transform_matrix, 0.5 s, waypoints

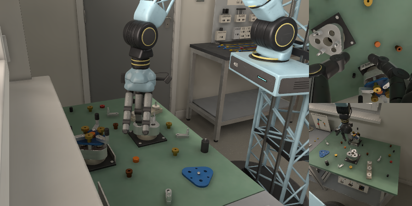R 639 170 140, -1 0 -100, 29 96 0, 39, tips 0 -36 176, 30 125 157, 0 27 178, -30 125 157. Base. Camera 792 1020 562, -21 -89 -40, -98 22 2
matrix: -0.956 0.294 -0.005 0.639 0.294 0.956 -0.003 0.170 0.004 -0.004 -1.000 0.140; gripper: 0.039; thumb: 0.000 -0.036 0.176; index: 0.030 0.125 0.157; middle: 0.000 0.027 0.178; ring: -0.030 0.125 0.157
base: 0.000 0.000 0.000

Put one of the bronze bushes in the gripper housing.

matrix: -0.956 0.293 -0.002 0.663 0.293 0.956 0.000 0.225 0.002 -0.001 -1.000 0.120; gripper: 0.034; thumb: 0.000 -0.031 0.176; index: 0.030 0.126 0.157; middle: 0.000 0.025 0.177; ring: -0.030 0.125 0.156
